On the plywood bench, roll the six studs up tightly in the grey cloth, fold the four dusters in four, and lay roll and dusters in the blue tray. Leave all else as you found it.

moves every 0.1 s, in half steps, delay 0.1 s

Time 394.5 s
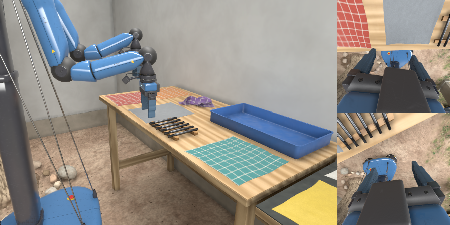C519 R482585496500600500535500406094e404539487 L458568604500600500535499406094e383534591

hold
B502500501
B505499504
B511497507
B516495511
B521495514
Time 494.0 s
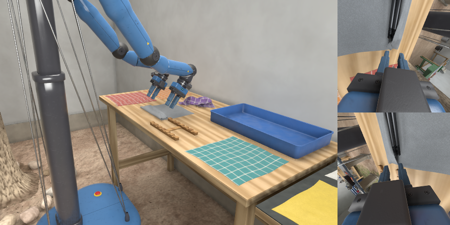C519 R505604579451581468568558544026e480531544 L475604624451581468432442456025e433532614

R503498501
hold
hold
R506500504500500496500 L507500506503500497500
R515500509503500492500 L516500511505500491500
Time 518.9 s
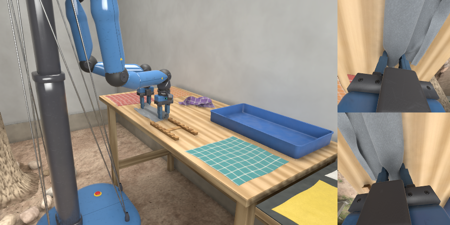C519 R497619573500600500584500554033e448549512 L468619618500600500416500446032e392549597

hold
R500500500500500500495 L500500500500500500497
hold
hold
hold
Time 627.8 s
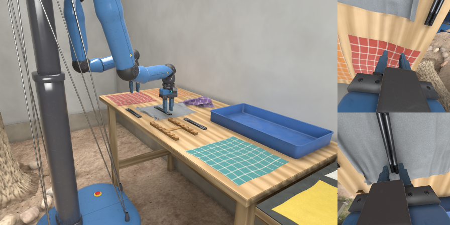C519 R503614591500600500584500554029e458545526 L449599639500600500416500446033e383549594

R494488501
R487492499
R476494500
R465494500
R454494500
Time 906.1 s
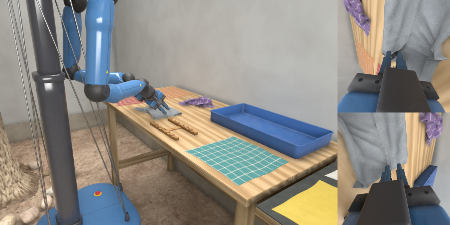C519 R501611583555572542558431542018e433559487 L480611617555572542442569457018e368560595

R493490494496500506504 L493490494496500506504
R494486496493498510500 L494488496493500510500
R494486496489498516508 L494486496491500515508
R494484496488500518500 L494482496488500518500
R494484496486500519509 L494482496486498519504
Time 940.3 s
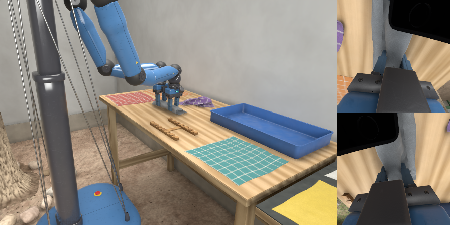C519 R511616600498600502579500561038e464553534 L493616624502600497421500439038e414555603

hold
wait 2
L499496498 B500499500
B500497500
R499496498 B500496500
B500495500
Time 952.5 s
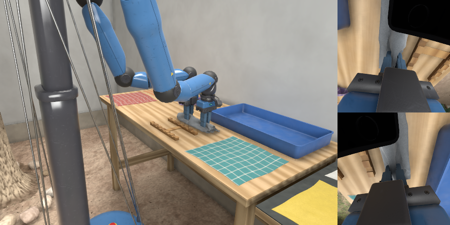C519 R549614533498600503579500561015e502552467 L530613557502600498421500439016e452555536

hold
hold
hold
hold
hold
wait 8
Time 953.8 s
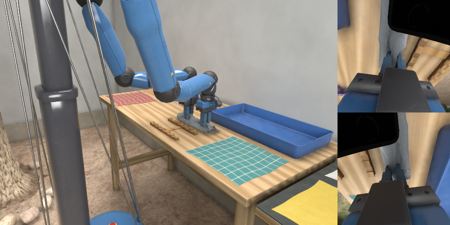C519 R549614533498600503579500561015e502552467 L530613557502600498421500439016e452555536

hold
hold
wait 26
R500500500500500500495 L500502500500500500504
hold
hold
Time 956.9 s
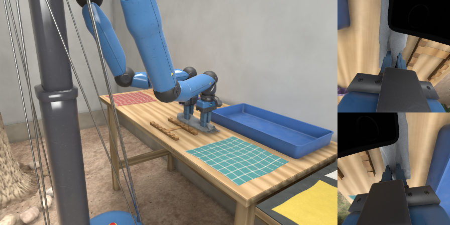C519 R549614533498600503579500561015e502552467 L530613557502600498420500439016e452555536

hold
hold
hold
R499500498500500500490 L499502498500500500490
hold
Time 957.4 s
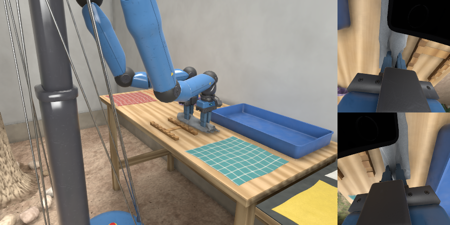C519 R549614533498600503579499561015e502552467 L531613557502600498420500439014e452555536

hold
L500500500
R500498500
R500496500 L500498500
R500494500 L499494498
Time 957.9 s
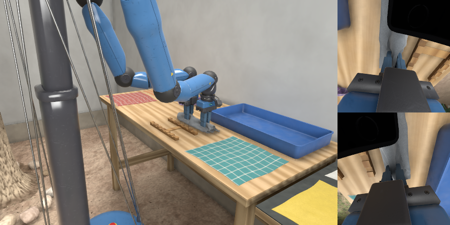C519 R549613533498600503580499561015e502553467 L531613557502600498420500440014e452555536

R500492500 L500492500
R500490500 L500490500
R500488500 L500488500
R499488498 L500486500
R499488498 L500486500
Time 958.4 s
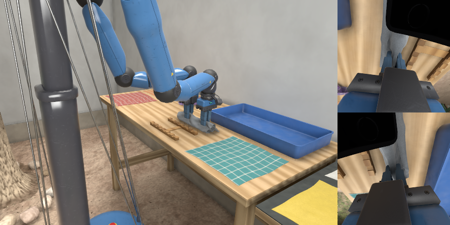C519 R549611533498600503579500561015e502553467 L530612557502600498420500439014e452555536

R500488500 L500488500
R500488500 L500488500
R497488499 L497486499
R497488499 L497486499
R497488499 L497488499
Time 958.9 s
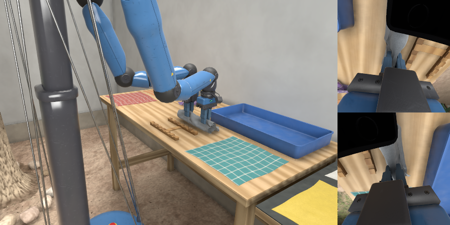C519 R549609533498600503579500561015e502553467 L530609557502600498420500440014e452555536

R499486498 L499486498
R497486499 L497484499
R497486497 L497484497
R497484497 L497486497
R497484497 L497484497
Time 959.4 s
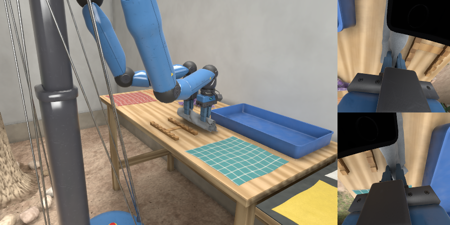C519 R548606532498600503579499561015e501553467 L530606556502600498420500440014e452555536

R495484498 L495484498
R495484498 L495484498
R497484497 L497484497
R497486497 L497484497
R496486495 L497484497
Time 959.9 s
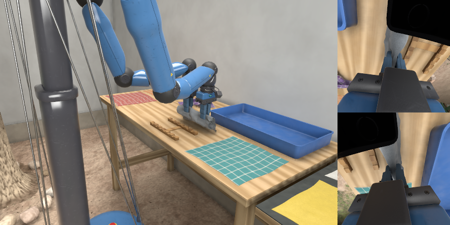C519 R548603532498600503579499561015e501553467 L529603556502600498420500440014e452555536

R494484496 L497484497
R495486498 L495484498
R495486498 L495486498500498500500
R497486497 L497486497
R497488497 L497488497
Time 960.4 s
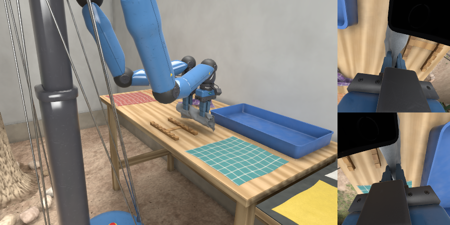C519 R547600532498600503579499561015e501553466 L528600556502600498421500439014e451555536

R497490497 L497490497
R497492497 L497490499
R497492499
hold
L499494498
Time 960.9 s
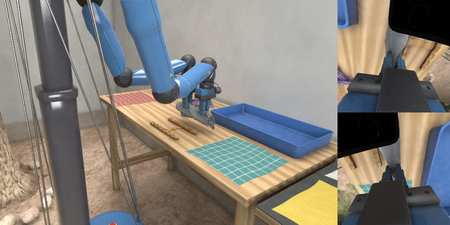C519 R546598531498600503579499561015e500553466 L528598555502600498421500439014e451555536

hold
hold
hold
hold
hold
hold
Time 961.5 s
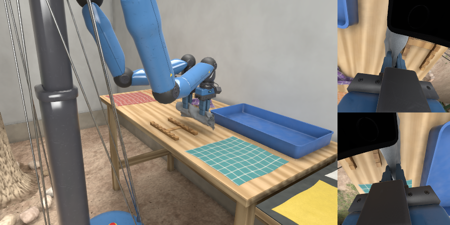C519 R546598531498600503579500561015e500553466 L528598555502600498421500439014e451555536

R497500499 L497500499
R497504497 L497502499
R497506497 L497504499
R497506499 L497506499
R497508499 L497508499
R497510497 L497508499
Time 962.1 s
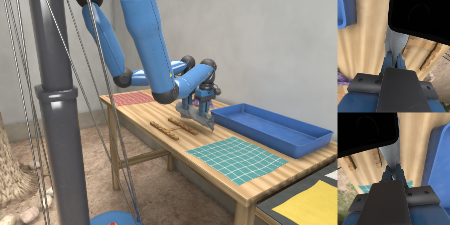C519 R546600531498600503579500561015e500553466 L528600555502600498421500439014e450556536

R498510496 L499508498
R499508498 L499508498
R497506499 L497506499
R497504499 L497504499
R500502500 L500502500
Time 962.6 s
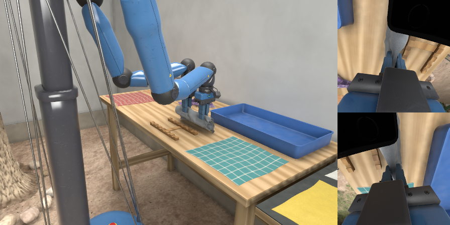C519 R546603531498600503579500561015e500554465 L527603555502600498421500439014e450556535

R500502500 L501502502
R503502501 L503500503
R505500502 L506498504
R508498503 L507498506
R509500505 L509500505
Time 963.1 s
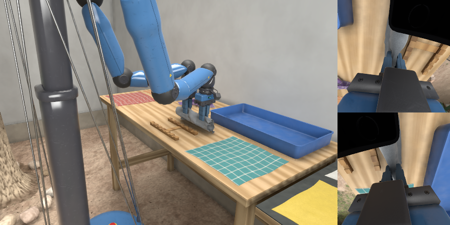C519 R546605531498600503579500561015e500554465 L528605555502600497421500439014e450556536

R509500505 L509500505
R509500505 L510498507
R510500507 L510498507
R510500507 L510498507
R509498505 L510498507
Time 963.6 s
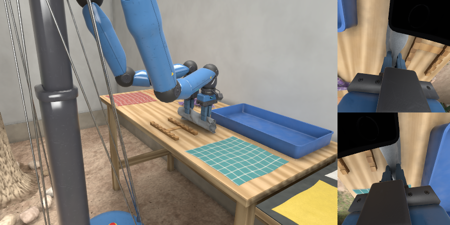C519 R549606533498600503579500561015e502552468 L531606557502600498421500439014e453555537

R509500505 L509500505
R509500505 L509500505
R507500506 L507500506
R507502506 L507500506
R509504505 L510502507
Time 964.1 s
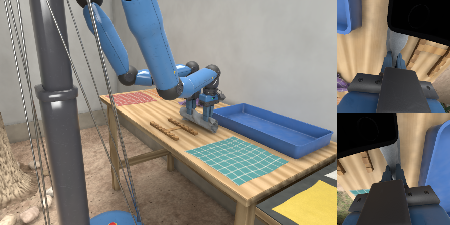C519 R552607535498600503579500561015e504551470 L534607559502600498421500439014e456553538

R511504506 L511502506
R510502507 L511502506
R509502505 L510502507
R509502505 L509502505
R506502504 L506502504
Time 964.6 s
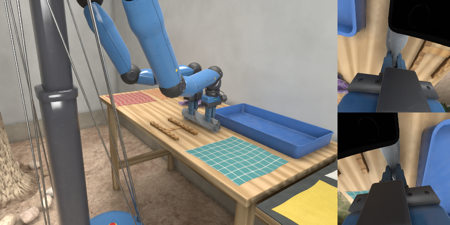C519 R555609537498600503579500561015e506549472 L537608561502600497421500439014e459552539

R506502504 L506500504
R506502504 L506500504
L505498502
hold
R500498500 L500496500
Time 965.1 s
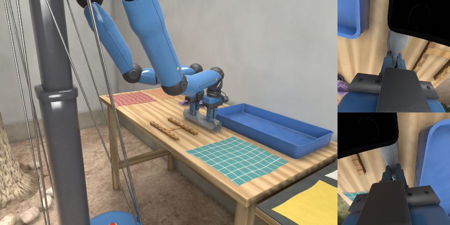C519 R557610538498600503579500561015e508548474 L539610562502600497421500439014e461551540

hold
hold
hold
hold
hold
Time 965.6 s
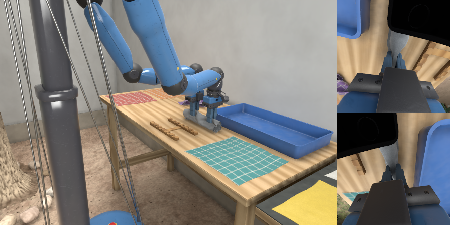C519 R557610538498600503579500561015e508548474 L539610562502600498421500439014e461551540

hold
hold
hold
hold
hold
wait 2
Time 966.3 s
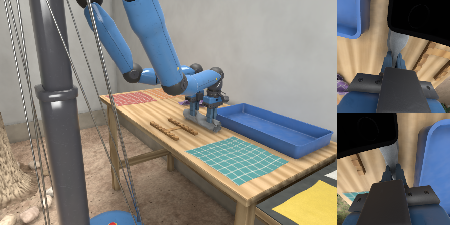C519 R557610538498600503579500561015e508548474 L539610562502600498421500439014e461551540

hold
hold
hold
hold
hold
hold
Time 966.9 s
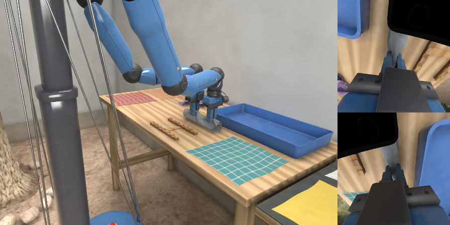C519 R557610538498600503579500561015e508548474 L539610562502600498421500439014e461551540

hold
hold
R500498500 L500496500
L503496501
R503498501 L503498503
R503500503 L503498503
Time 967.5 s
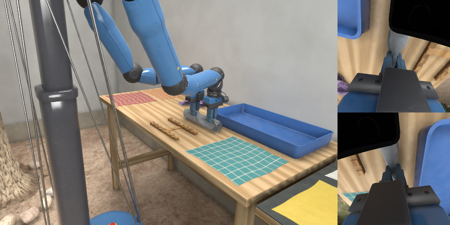C519 R557610538498600503579499561015e508547474 L539610562502600498421500439014e461551540

R503500503 L503498503
R503498503 L505498502
R503498503 L505498502
R503500503 L503496503
R503500501 L503496501
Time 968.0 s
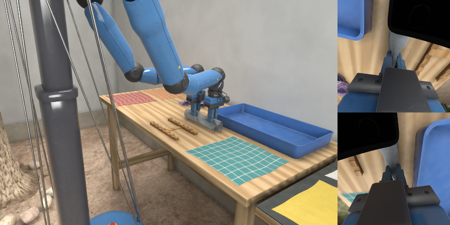C519 R559611539498600503579500561015e509546475 L540611563502600498421500439014e463550540

R503500501 L503498501
L503500501
R500502500
R500502500 L500500500
R500502500 L500500500
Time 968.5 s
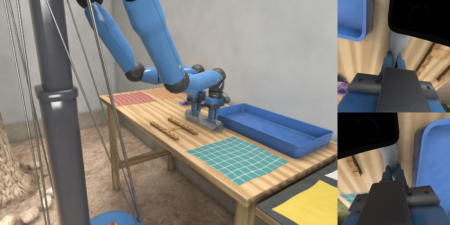C519 R559611540498600503579499561015e510546476 L541611563502600498421500439014e463549541

R500502500 L500500500
R500502500 L500502500
hold
R500500500 L500502500
R500500500
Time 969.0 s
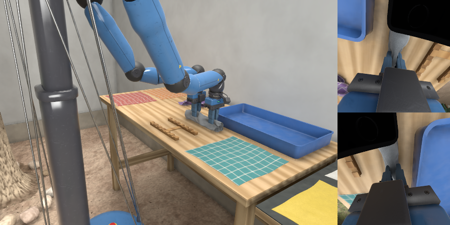C519 R559612540498600503579499561015e510546476 L541612564502600498421500439014e464549541

L500500500
hold
hold
hold
hold
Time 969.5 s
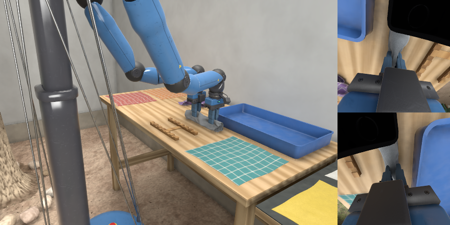C519 R559612540498600503579499561015e510546476 L541612564502600498421500439014e464549541

hold
hold
hold
hold
hold
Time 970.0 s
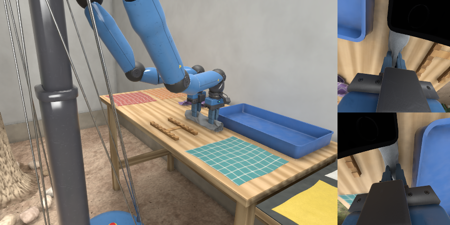C519 R559612540498600503579499561015e510546476 L541612564502600498421500439014e464549541

hold
hold
hold
hold
hold
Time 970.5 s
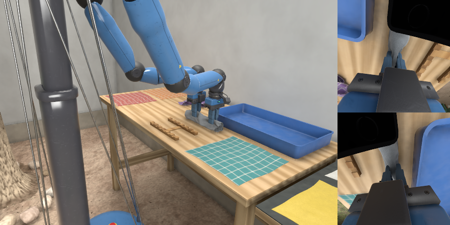C519 R559612540498600503579499561015e510546476 L541612564502600498421500439014e464549541

hold
hold
hold
hold
hold
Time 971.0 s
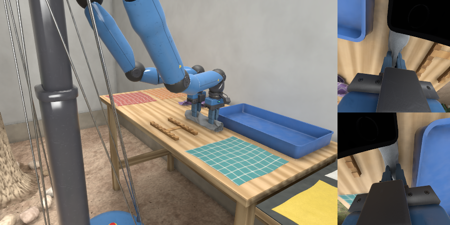C519 R559612540498600503579499561015e510546476 L541612564502600498421500439014e464549541

hold
R497500499
L497500499
R497502497 L497502497
R494502496 L497502497
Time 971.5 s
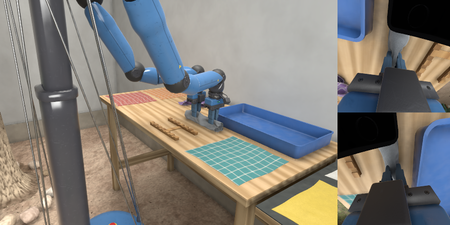C519 R559612540498600503579499561015e510546476 L541612563502600498421500439014e463549541

R494502496 L497502497
L496504495
R495504498 L497504497
L497504497
R497502497
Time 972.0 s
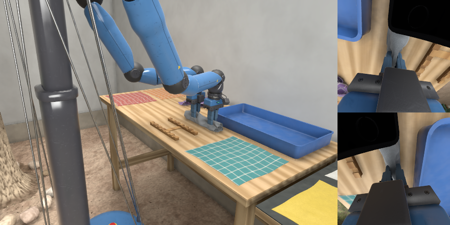C519 R558613539499600503579499561015e509546475 L540612563502600498421501439014e462550540

hold
hold
hold
hold
hold
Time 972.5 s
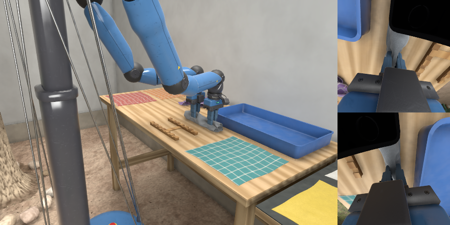C519 R558613539499600503579499561015e509547475 L540612563502600498420501439014e462550540

R498502501498500501510 L499504498498498501510
R498504501 L499506498498500501500
R498504501500498500506 L500506500500500500506
hold
R500500500
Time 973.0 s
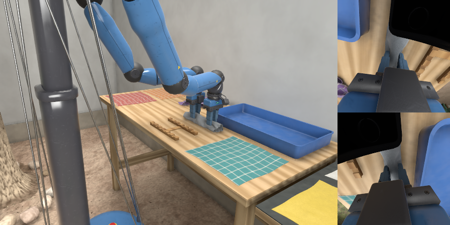C519 R558613539499600503579499561024e509547475 L540613563502600498420500440024e462550540

L500498500
R502500499500500500506 L500498500499500498505
hold
R500500500
hold
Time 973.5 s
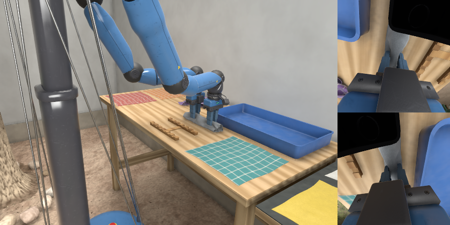C519 R558613539498600503579500561021e509547475 L540613563503600497421501439027e462550540

hold
hold
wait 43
R500500500500500500504 L499500498500500500504
hold
hold
